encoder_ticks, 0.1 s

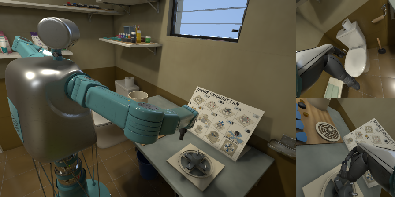R joints 72 97 -84 102 104 -35 -23, 415 -495 116, 0 1 -100, 94 33 0, 8, tips 18 30 107, 18 62 108, 6 44 64. L joints 28 111 -45 136 45 -48 86, 365 446 157, 0 0 -100, -91 -42 0, 96, tips 15 12 123, 21 -106 124, 4 -106 125. Torso joints 318. Base. Camera -194 -767 627, 69 59 -42, 66 -75 4
2864,3148,1091,3209,3229,1646,1785,8,18,30,107,18,62,108,6,44,64,2367,3316,1536,3595,2562,1496,3023,96,15,12,123,21,-106,124,4,-106,125,318,0,0,2048

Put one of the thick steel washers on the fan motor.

2908,3172,1039,3133,3228,1656,1827,0,18,33,105,19,58,106,6,44,64,2368,3318,1538,3596,2565,1497,3022,96,15,12,123,21,-106,124,4,-106,125,317,0,0,2048
